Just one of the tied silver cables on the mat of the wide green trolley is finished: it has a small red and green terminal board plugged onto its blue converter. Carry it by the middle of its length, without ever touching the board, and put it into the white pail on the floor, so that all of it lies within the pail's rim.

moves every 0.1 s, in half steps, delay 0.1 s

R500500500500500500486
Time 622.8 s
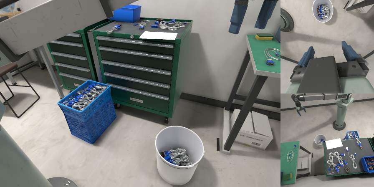C538 R583536373500600500593500536094e559485370

R491500512500502500500
R479502530500504500500
R466504552500506500500
R454504570500506500500
R443506586500508500500
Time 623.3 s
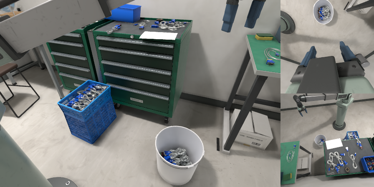C538 R578536381500600500594500533080e555486375

R437506591500510500500
R439508593500510500500
R439508593500510500500
R437508595502512500500
R437506593502512500500
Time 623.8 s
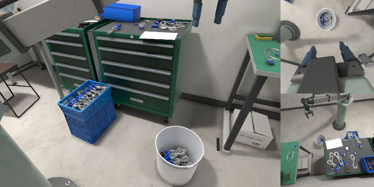C538 R561538405501600499597500525080e540488397

R437508595500510500500
R439508593500510502500
R439510595500510502500
R439510593500510500500
R437510595502510500500
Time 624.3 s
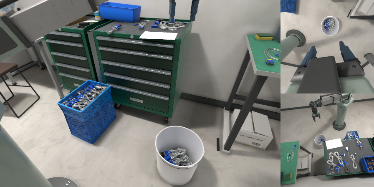C538 R544540430500600499599500515080e524490419

R439508593502510500500
R439508595500510500500
R437510593500510500500
R437510595500510500500
R439510593502510500500
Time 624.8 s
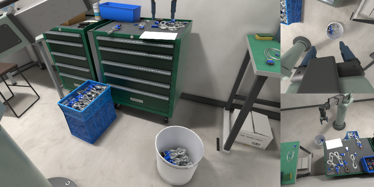C538 R528543455500600500600500505080e509492441

R439510591502510500500
R437512593500510500500
R437512595500510500500
R439512593502510500500
R439514595502510500500
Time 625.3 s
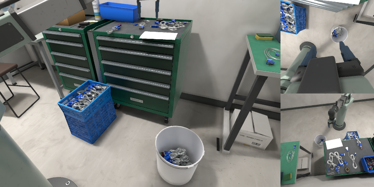C538 R511546480501600500600499496080e493495463

R439514595500510502500
R439514593500510502500
R437514593500510500500
R437516595500510500500
R437516595502510500500
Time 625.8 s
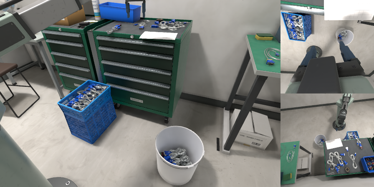C538 R493550508500600499599500485080e476499491

R439516591502510500500
R439518593500510500500
R439520593500510500500
R439520593502510500500
R437522593502512500500
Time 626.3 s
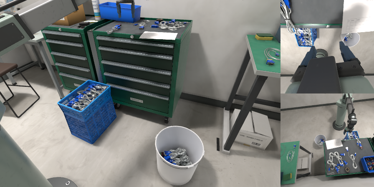C538 R476555533500600500597500476080e462503513

R440522589500510500500
R439526593500510500500
R442528590500510500500
R442532588500508502500
R446532580
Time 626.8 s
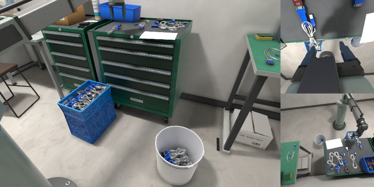C538 R461561554500600499595499468080e450508531

R454532570502502500500
R459532559
R472526543
R479520532
R488514518
